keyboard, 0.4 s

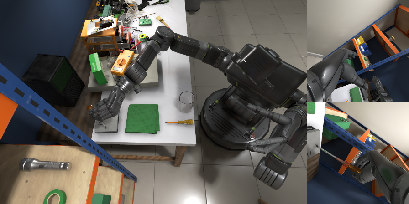R -271 583 308, -96 19 -19, 21 10 -97, 15, tips 16 30 124, 21 59 125, 4 60 124, -12 59 121, -28 57 110. L 252 482 194, -98 -5 22, 22 -8 97, 96, tips 15 12 123, 21 -106 124, 4 -106 125, -13 -107 122, -28 -104 102. Camera 1530, -6 86 51, 100 7 0

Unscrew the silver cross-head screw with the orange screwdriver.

R> a1 r1 s2 e17 x15
